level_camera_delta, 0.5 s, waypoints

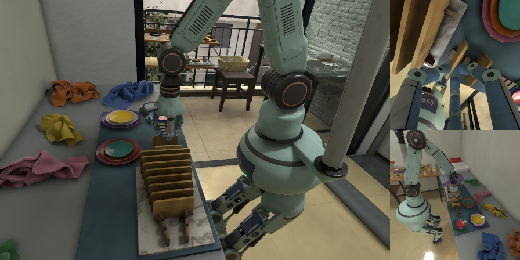R -48 436 644, 0 100 -1, -21 1 98, 17, tips 0 -17 147, 14 8 147, -15 8 146. Base. Camera 548, 5 53 85, 100 -9 0

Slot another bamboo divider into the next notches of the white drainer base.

R500518504501500500499t500500500i500500500m500500500 B499500500
